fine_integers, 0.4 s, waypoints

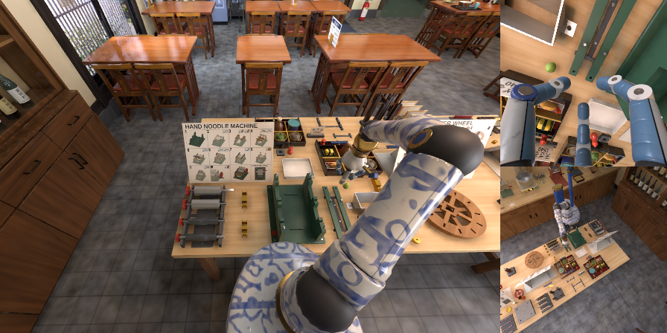R 502 -268 149, -1 0 -100, 13 99 0, 41, tips 0 -29 147, 25 14 146, -25 14 146. Base. Camera 16 149 825, 63 -2 -77, -3 -100 0
50240,-26818,14885,-1999,-31228,-3,4134,0,-2875,14667,2459,1436,14643,-2503,1423,14641,0,0,0

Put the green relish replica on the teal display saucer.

53993,-34053,9341,-1907,-31417,160,4135,0,-2919,14647,2445,1441,14620,-2578,1461,14596,21,-49,0
